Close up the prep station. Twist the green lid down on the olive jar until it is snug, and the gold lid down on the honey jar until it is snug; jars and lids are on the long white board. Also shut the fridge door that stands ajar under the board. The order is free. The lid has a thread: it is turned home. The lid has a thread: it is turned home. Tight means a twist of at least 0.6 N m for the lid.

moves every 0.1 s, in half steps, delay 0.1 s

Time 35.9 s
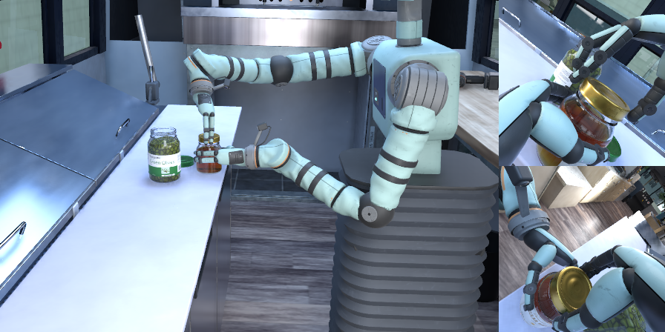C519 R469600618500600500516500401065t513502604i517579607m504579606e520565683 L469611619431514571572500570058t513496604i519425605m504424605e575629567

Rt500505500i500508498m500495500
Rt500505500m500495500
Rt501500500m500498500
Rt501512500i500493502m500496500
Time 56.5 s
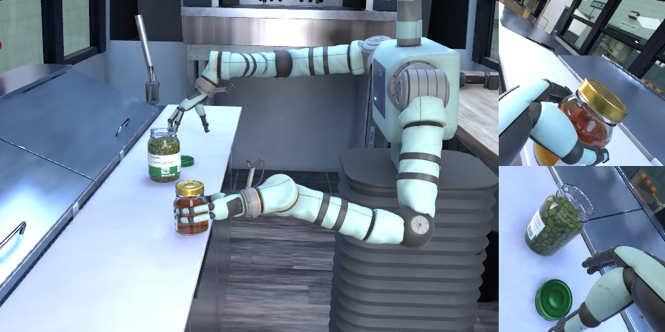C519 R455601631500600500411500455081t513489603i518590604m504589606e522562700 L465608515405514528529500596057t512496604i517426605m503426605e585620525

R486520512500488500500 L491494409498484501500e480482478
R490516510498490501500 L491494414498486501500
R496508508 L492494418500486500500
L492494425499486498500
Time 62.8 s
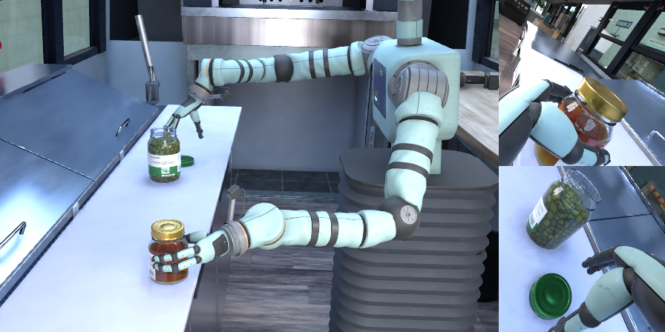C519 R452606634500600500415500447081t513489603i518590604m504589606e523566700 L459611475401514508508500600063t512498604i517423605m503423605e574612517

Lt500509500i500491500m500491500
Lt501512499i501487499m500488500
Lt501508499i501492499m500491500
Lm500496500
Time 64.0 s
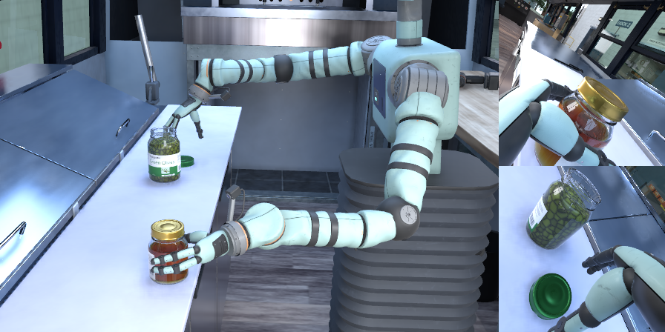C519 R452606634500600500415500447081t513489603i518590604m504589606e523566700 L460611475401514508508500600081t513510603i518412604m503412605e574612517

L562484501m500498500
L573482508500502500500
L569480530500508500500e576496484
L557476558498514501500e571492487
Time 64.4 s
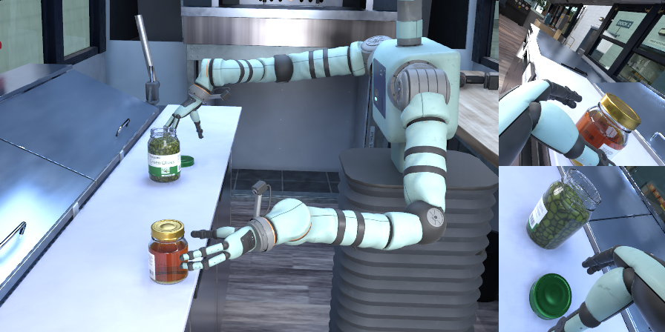C519 R452605634500600500415500447081t513489603i518590604m504589606e523566700 L473609476401514509509500600081t513511603i518411604m503411605e587613515

L537476581498518501500e554494494
L517478598501522502500
L506480610501524502500
L500480619500526500500e508500502
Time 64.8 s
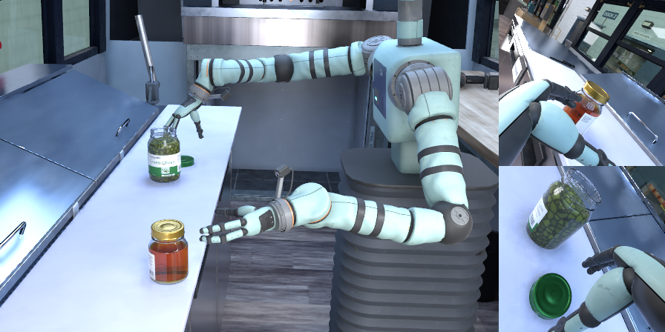C519 R452606634500600500415500447081t513489603i518590604m504589606e523566700 L480604495404514523523500597081t513511603i518411604m503410605e599612513

L493480627500528500500e494498499
L485482632498530501500e480504502
L478484637498532501500e463508506
L470488640500532500500e450510508
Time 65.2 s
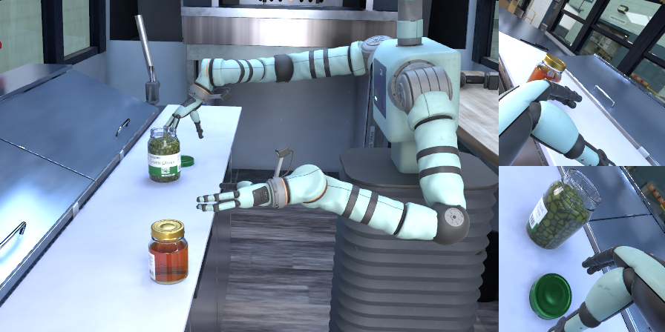C519 R452606634500600500415500447081t513489603i518590604m504589606e523566700 L478601523410514541542500591081t513511603i518411604m503410605e599613515

L464490637500530500500e436508513
L457492634500530500500e425508518
L451494629500528500500e418506525
L447496624500526500500e414502530
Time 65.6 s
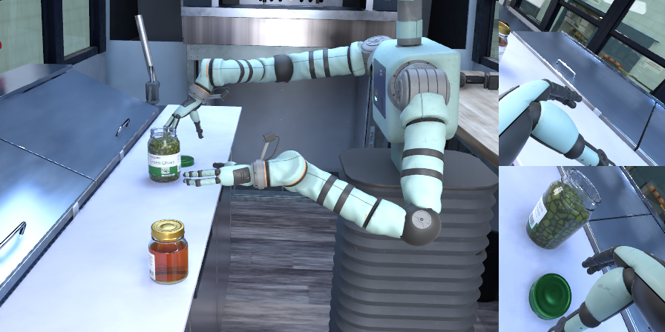C519 R452606634500600500415500447081t513489603i518590604m504589606e523566700 L469600553421514560561500580081t513511603i518411604m503410605e586616518

L447496617500526500500e415498532
L449498606500524500500e418494532
L454500588500520500500e428490530
L461498571498516501500e441488527
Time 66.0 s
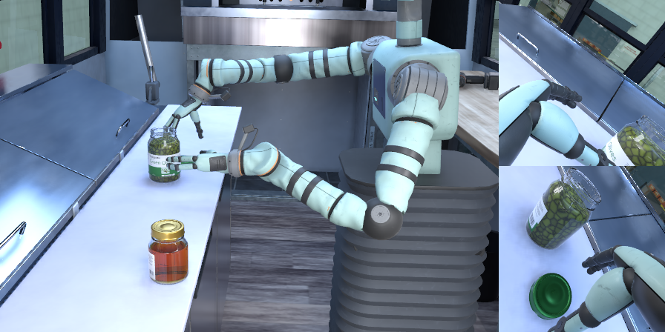C519 R452606634500600500415500447081t513489603i518590604m504589606e523566700 L458601577433514573574500568081t513511603i518411604m503410605e568617526

L475498544e461490517
Le481494508
L501496504500502500500
L503496501
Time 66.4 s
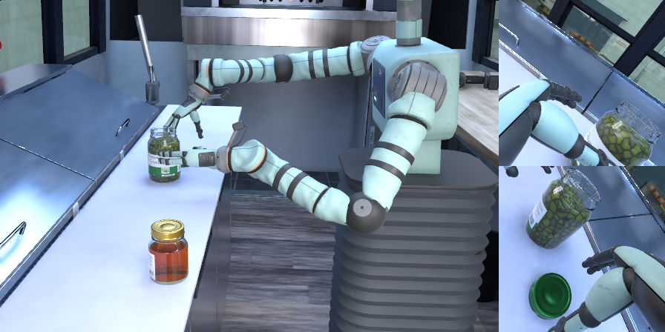C519 R452606634500600500415499447081t513489603i518590604m504589606e523566700 L454601585437514576577500564081t513511603i518411604m503410605e560615530

hold
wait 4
Li500498500
Lt500505498i500493497m500496498
Lt498513493i500486492m500489494
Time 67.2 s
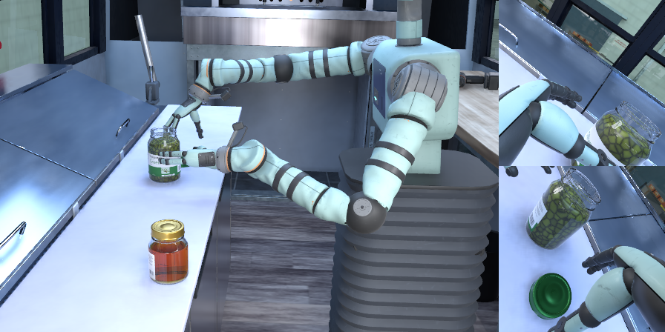C519 R452606634500600500415499447081t513489603i518590604m504589606e523566700 L454601585437514577577500563081t513511603i518410604m503410605e560615529

Lt499517489i500484489m500484490
Lt500515488i500485489m500484489
Li500490491m500489492
Lt501505495m500494494
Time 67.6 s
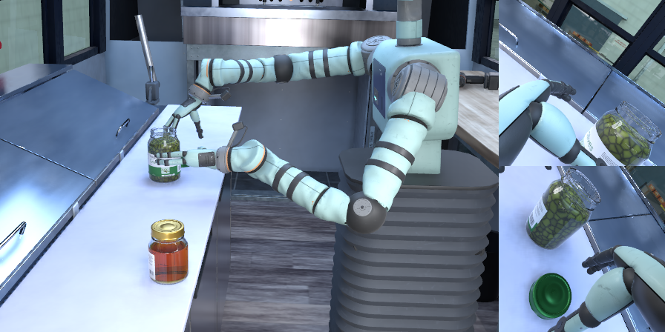C519 R452606634500600500415500447081t513489603i518590604m504589606e523566700 L454601585437514577577500563081t512527594i518395595m503395596e560615529

Lm500497497
hold
hold
hold
hold
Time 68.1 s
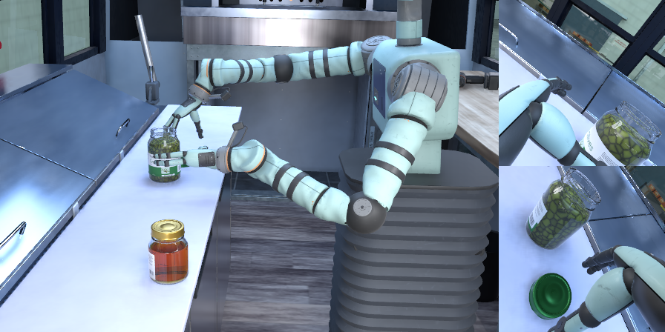C519 R452606634500600500415500447081t513489603i518590604m504589606e523566700 L454601585437514577577500563081t513531589i518390590m503389591e560615529

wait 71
R498514497 L491500516t500499502i500504503m500502502
R493534493500498500500 L480502531t500493506i500509507m500507506
R492546491 L472504541t500489509i500514510m500512509
R493550493t500502501i500497501m500498500 L470506545499500498500t500489508i500513509m500512509
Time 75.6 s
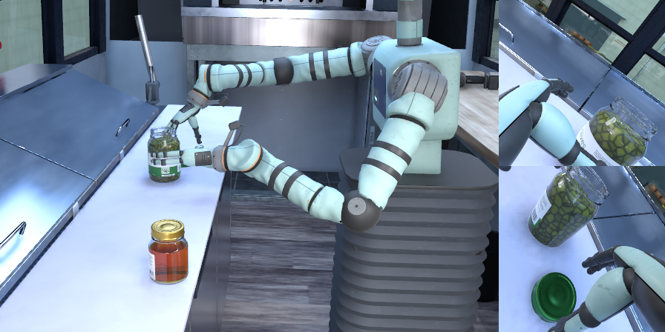C519 R450611632500600500415500447081t513489603i518590604m504589606e523568698 L450602589437514577577500563081t513528592i518395594m503393594e558615533

R496544498500500500500 L470506548i500507504m500511507
R502530499 L472504544t500496502i500505502m500505503
R504518502 L479502536t500496502i500503501m500504502
R506506501 L487500526t500497502
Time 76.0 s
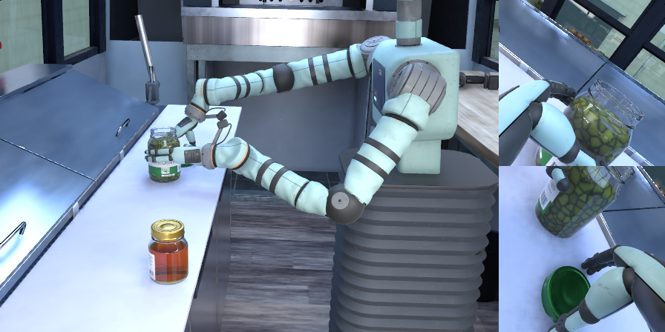C519 R449620632500600500416500446081t513491604i518587605m504587605e523573694 L443604599437514577578500563081t513519599i518406601m503405602e551616543

R504500499 L495498513t500495502i500509504m500506502
Lt500502499i500500501m500501501
Lt500499500m500499500
Rt500503501i500496501m500498500 Lt500498501i500498499m500501501
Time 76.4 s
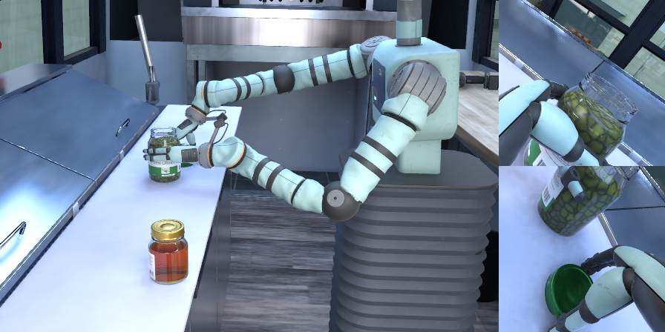C519 R449621632500600500416500446081t513491604i518587605m504587606e524574694 L442604601437514577577500563081t513516601i518408603m503408604e550615547

Rt500505501i500494501m500496500 Lt500495503m500505502
Rm500496499 Lt500495503
Rt500504500i500496500m500496500 Lt500495502m500505501
Rt500503499i500497499m500495500 Lt500495502m500505500
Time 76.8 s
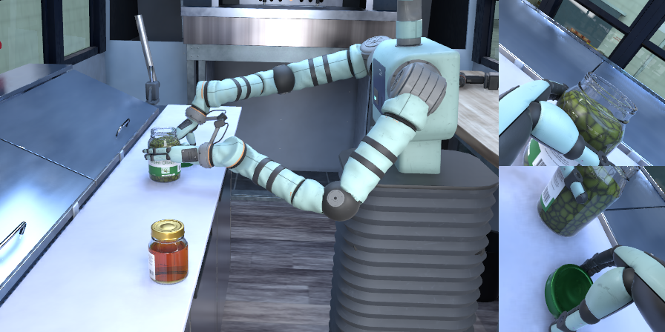C519 R450621632500600500416500446073t513496605i518581606m504583605e524574694 L442604602437514577577500563081t513511603i518407602m503412605e550615547

Rt500503499m500494500 Lt500501500
Lt500488503i500507503
Rt500499500i500501500m500495500 Lt500474504i499516504m500507501
Rt500504500i500498500m500499500 Lt501462502i499522504m500512501
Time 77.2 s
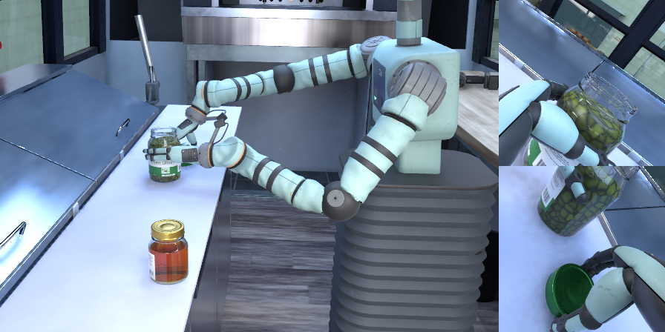C519 R450621632500600500416500446068t513498604i518579605m504578605e524574694 L442604602437514577577500563081t513510604i518409603m503413605e550615547

Rt500517501i500489501m500496500
Rt501531498i500481500m500492499 Lt501464501i500521505m500517500
Rt502538495i500475499m500488499 Lt501466501i500521505
Rm500487499 Li500523505
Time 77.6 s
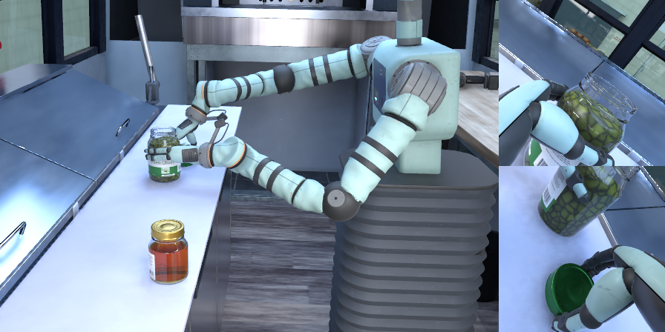C519 R450621632500600500416500446064t513501604i518578605m504577605e524574694 L442604602437514577577500563080t513504605i518410603m503414606e550615547

Rt502537494i499474498m500486499
hold
Lm500514499
hold
R502492503500498500500
R506472501500490500500
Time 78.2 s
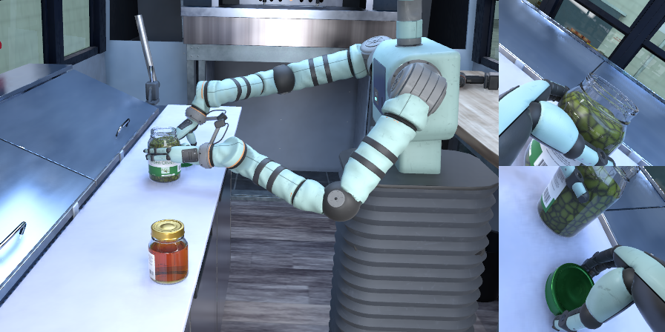C519 R450621632500600500416500446063t513502605i518578605m503577605e524574694 L442604601437514577577500563081t513506604i518410604m503415606e550616547

R510448500500480500500
R511428502500472500500
R511416502500466500500
R514410500500462500500 L503490505
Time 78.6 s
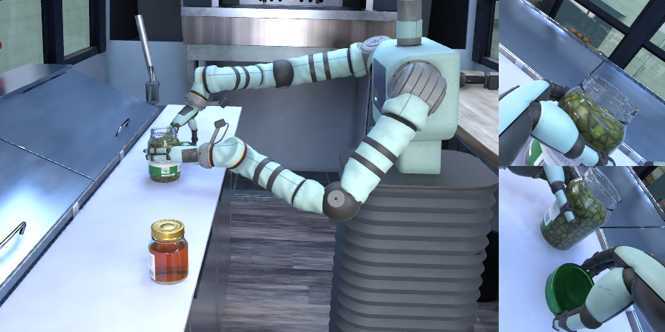C519 R451609632500600500426500433063t513502605i518578605m503577605e523569696 L442604601437514577577500563081t513506604i518410604m503415606e550616547

R514408500500462500500 L507482507500504500500
R518408497500458500500 L519480516500512500500
R522412492499456498500 L532480522500518500500e494484463
R524426486500456500500 L543484526500522500500t508464501i499523504m501516500e495482457
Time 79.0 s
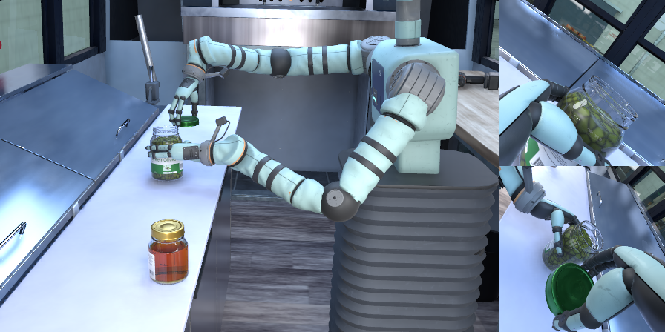C519 R454589631500600500451500413063t513502605i518578605m503577605e521561696 L444603604442514580581499559081t508506604i518410604m502414605e549615545

R525444480500460500500 L548484527498526501500e496480459
R521468478500464500500 L549488532498528501500e494476460
R520488476500468500500 L548492535500528500500e493474461
R520500476500470500500 L544492533500526500500e488472465
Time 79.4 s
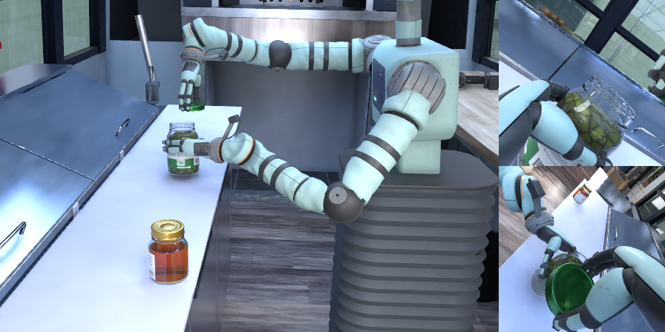C519 R458580626500600500479500402063t513502605i518578605m503577605e520554689 L455601611458514590591500542080t510505604i517412604m502415605e550611536

R520504476500472500500 L542492529500524500500t508464501i499521504e487472470
R521508478500472500500 L534498525500520500500e490478478
R520510479500472500500 L526502516500514500500e492486488
R519512482500476500500 L516506509500508500500e495492493
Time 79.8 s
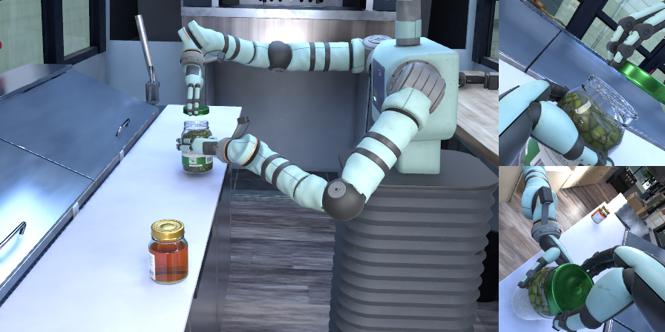C519 R461582621500600500501500400063t513502605i518578605m503577605e519554682 L463602617473514595596499527080t512505604i516411604m501415606e549607530

R516512484500480500500 L507504503
R512506492500488500500
R509502499501494502500 L502498503t503464501
Rt503536494i498474498
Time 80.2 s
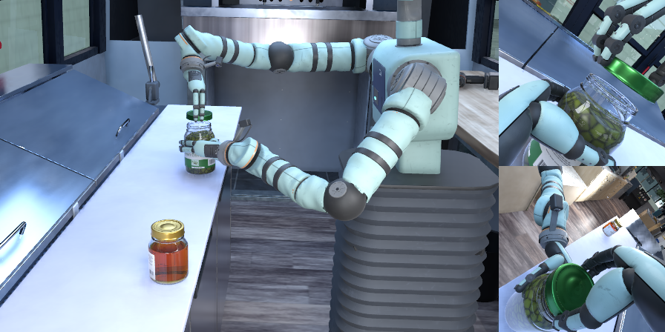C519 R463584617500600500514500401063t513502605i518578605m503577605e519554675 L464604617475514596597500525080t514506605i516411604m502415606e549607529

R504498502500500500500
hold
hold
R502500503499500498500 Lt501464501i500521504
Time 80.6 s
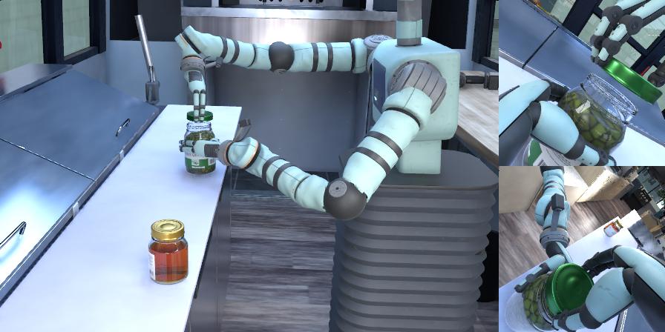C519 R463584617500600500515500401063t514502605i517578605m503577605e520554675 L464604617475514596597500525080t514506604i516411604m502415606e549607529

R501504502498500497500
R501506502498500497500
R501506502496500498500
R502506503
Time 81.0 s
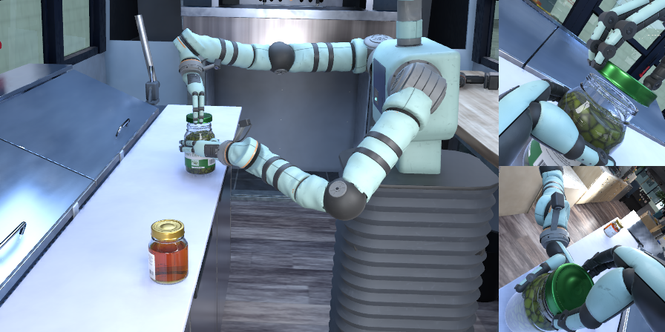C519 R463586617502600499515498401063t514502605i517578605m503577605e520553673 L464604617475514596597499525080t513506604i517411604m502415606e549607529

R504508502
R504508502 Lt500464501i500520504m501515500
R504508502t501536494m502487499
R505506504
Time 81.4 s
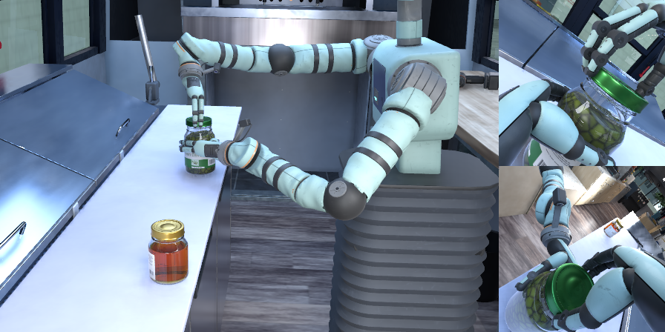C519 R463588617502600498515497401063t514502605i517578605m503577605e520555673 L464604617475514596597499525080t512506604i517411604m503415606e549607529

R505504504
hold
hold
hold
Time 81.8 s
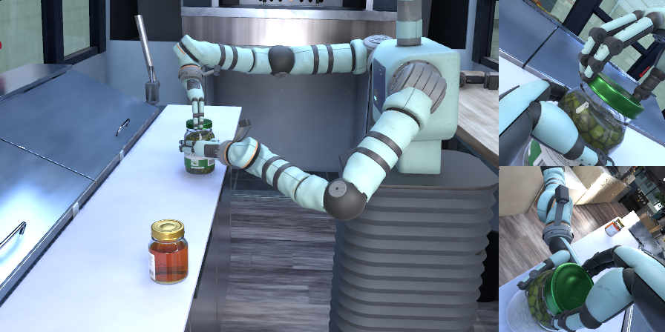C519 R463590617502600498515497401063t514502605i517578605m504577605e520556673 L464604617475514596597499525080t512506604i517411604m503415606e549607529

hold
Rt500536494m501487498
hold
R504498502501500502500
R504498502504504502500
R505498504504524502500 L503496505498496501500
R503498505502546503500 L503496505498490501500
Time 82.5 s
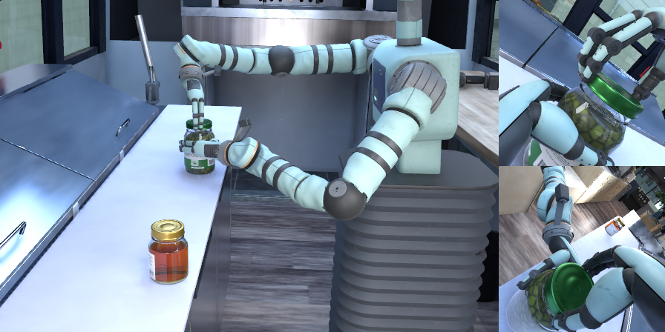C519 R463590617501600499514499401063t513502605i517578605m504577605e520556674 L464604617475514596597499525080t512506604i517411604m503415606e549607529

R505498507501560502500 L503496505498486501500
R503498505500572500500e504506565 L504496502500484500500
R504498502500582500500 L504496499500482500500
R504498502500588500500 L504496499498480501500
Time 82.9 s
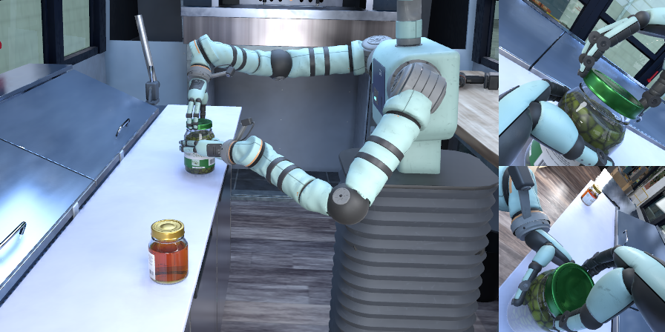C519 R463590617500600500470500405063t512502604i518578605m504577605e520560689 L464604618467514593594499534080t512505604i517411604m503415606e552612534

R504500499500594500500 L504496499498480501500
R504500499501596497500 L506496498501478502500
R504498499501598497500 L506496498501478502500
R503498501502600499500 L504496499500478500500t503465501i500519504m500517500
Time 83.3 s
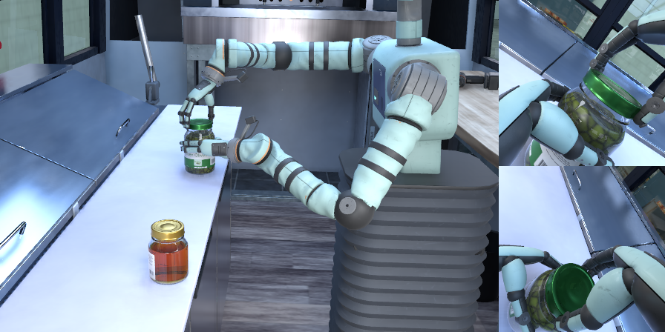C519 R463590618500600500416500446063t511502604i518577605m504577605e520554694 L464604618453514587588500547080t512505604i517411604m503415606e558620544

R502500499502596499500t504537494 L504496499500478500500
R504498499502592499500 L504496499498478501500e520516550
R504498499502586499500 L504496499498480501500
R503498498502578499500t505537494m500487499 L503496498500482500500e510506532
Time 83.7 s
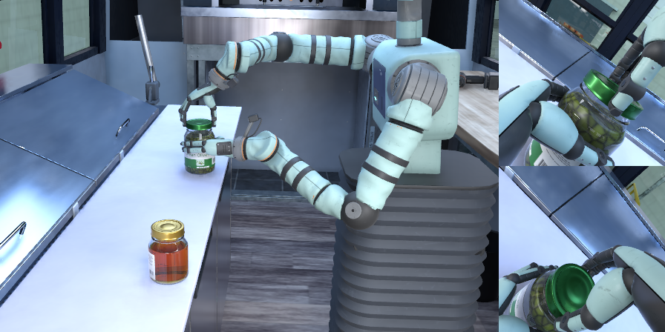C519 R464590618500600499401500516063t511502604i518577605m504577605e519546682 L464604618440514579580500560080t512505604i517411604m503415606e563624555

R503498498501568497500 L505496497500484500500e505504521
R504498499501554497500t504528497i499481499m500490499 L504496499500486500500e501502516
R504498499500532500500t501510500i500494500m500497500 L504496499
R503498501t499500500i500501500m501501500
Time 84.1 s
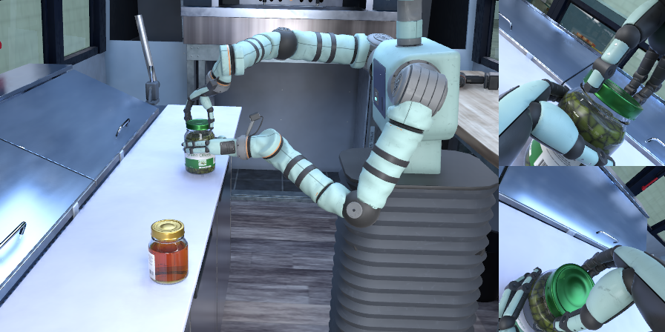C519 R464590618500600500422500563063t512501604i517577605m504577605e521542668 L464604618432514572572500569080t513506604i517411604m503415606e565626560

Rt499499500m501502500
Rt500499500i500502500m501502500
Rt500499500i500502500m500503500
Rt500495500i500506500m500505500
Rt501491499i500507500m499509500
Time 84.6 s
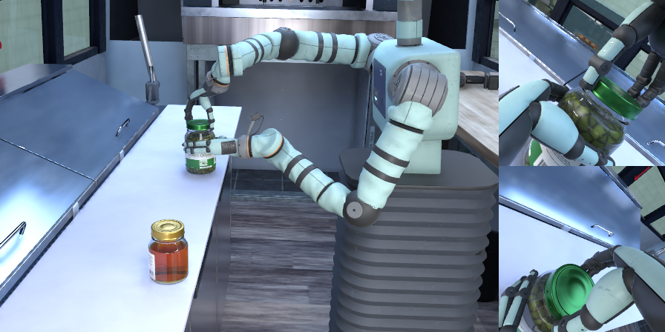C519 R464591617500600500425500566070t511497604i518580605m504579605e521542666 L464604617431514571572500570080t513506604i517411604m503415606e565626561

Rt502493499
Rt502497500i500503500
hold
hold
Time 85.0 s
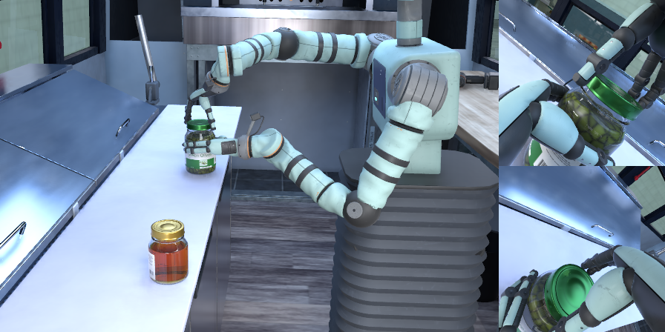C519 R464591617500600500425500566081t512489603i518587605m504588605e521542666 L464604617431514571572500570080t513506604i517411604m503415606e565626561

R503496501500496500500t500501500
R503498501500474500500
R502498503500448500500
R501496504499428498500
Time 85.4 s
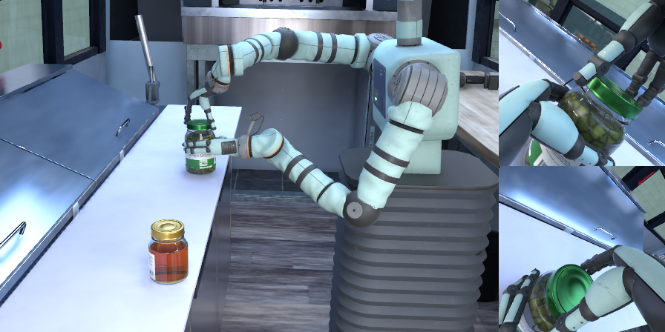C519 R464591617500600500420500560081t513490603i518586605m504588605e521543668 L464604617431514571572500570080t513506604i517411604m503415606e565626561

R502496503499414498500 Lt501465501i501518504
R502496503498402501500
R501496502498396501500
R501496502500392500500
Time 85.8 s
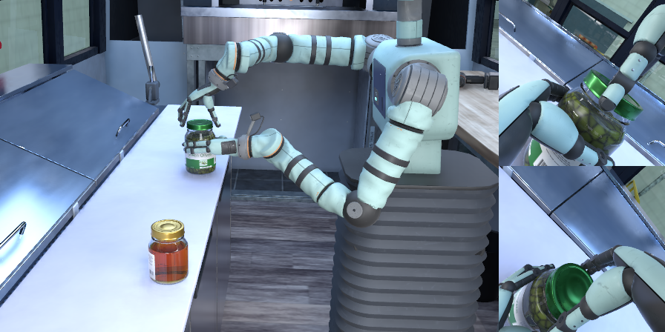C519 R464590617501600500400501499081t513490603i518586605m503588605e519549686 L464604617431514571572500570080t512505604i518411604m503415606e565626560

R501496502499388498500
R501496502497390499500
R500496500497394499500
R500496500497400499500
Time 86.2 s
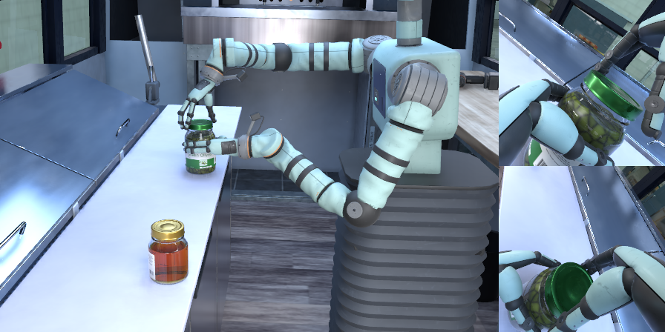C519 R464590618500600501434501425081t513490603i518586605m503588605e520557694 L464604617431514571572500570080t512505604i518411604m503415606e565626560

R502496499498408501500
R503498498498420501500
R503498498500436500500
R504496499501464502500
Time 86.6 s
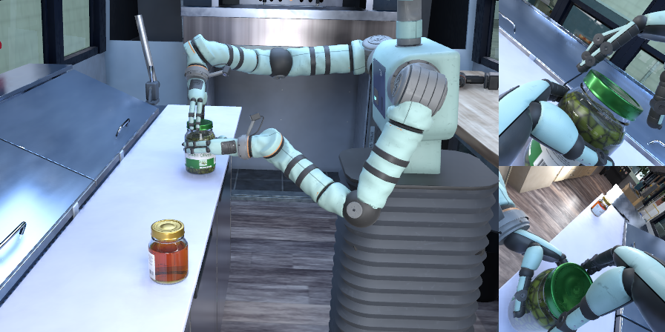C519 R463590617501600499498499400081t513490603i518586605m503588605e520559682 L464604617431514571572500570080t512505604i518411604m503415606e565626561

R506496501501488502500
hold
hold
hold
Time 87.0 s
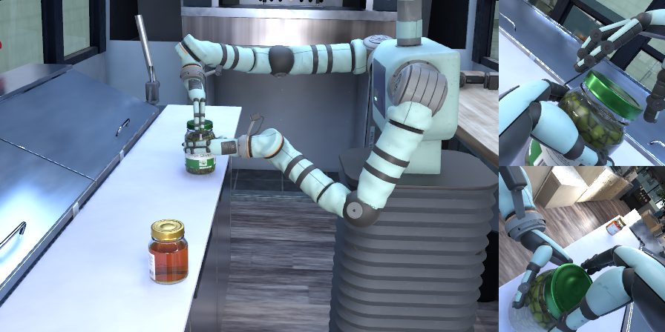C519 R463590617501600500514499401081t513490603i518586605m503588605e520556675 L464604617431514571572500570080t512505604i518411604m503415606e565626561

hold
Rt500506501i500496500m500495500 L501496502
Ri500496500 Lt503465501i499517504
Ri500498500m500495500
Ri500505499m500495500
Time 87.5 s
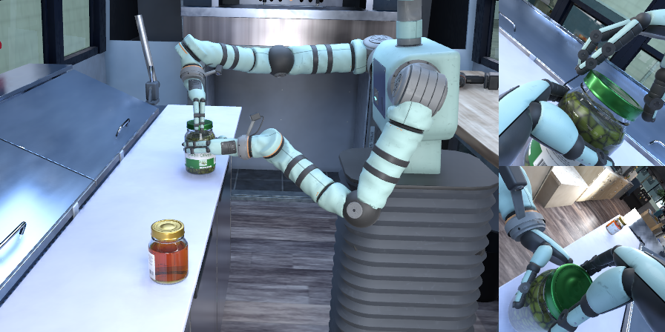C519 R463590617501600500514500401077t513494604i517583606m504585605e520556675 L464604617431514571572500570080t512505604i518411604m503415606e565626561

Rm500495500
Rt500496499m500495500
Rt500495499m500495500
Rt500506501i500498501m500497500
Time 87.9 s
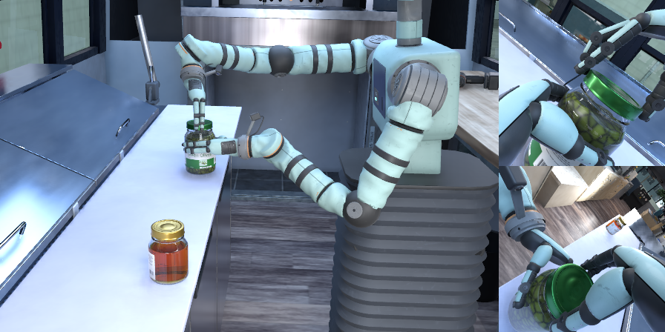C519 R463590617501600500514500401074t513496605i517585606m504580605e520556675 L464604617431514571572500570080t512505605i517410604m503415606e565626561

Rt500523502i500488502m500493500
Rt501536500i500480503m500489500
Rt501534498i500480502m500487499
Rt501533496i499481501m500486498
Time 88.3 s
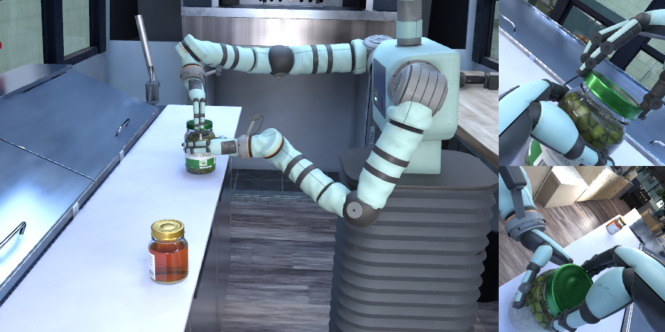C519 R463590617501600500514500401065t513502606i518580607m503579605e520556675 L464604617431514571572500570080t512505604i517410604m503415606e565626561

R503498501500510500500i499480501
R503498501500526500500
R502496503498540501500i500482501m500486499
R502498503498552501500
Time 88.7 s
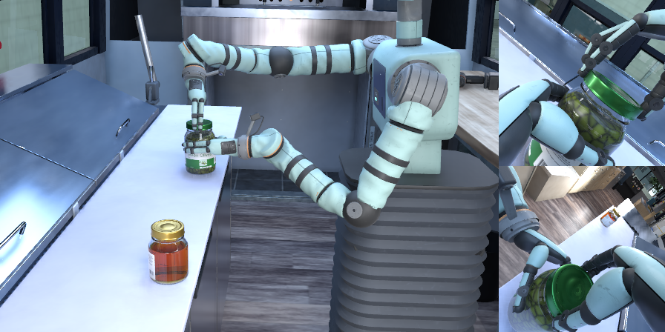C519 R463590617500600500501500400064t512502605i517579607m503578605e519558679 L464604617431514571572500570080t513505605i517410604m502415606e565626560

R502498503500560500500
R504496502500566500500
R503498501498570501500
R503498501497572499500
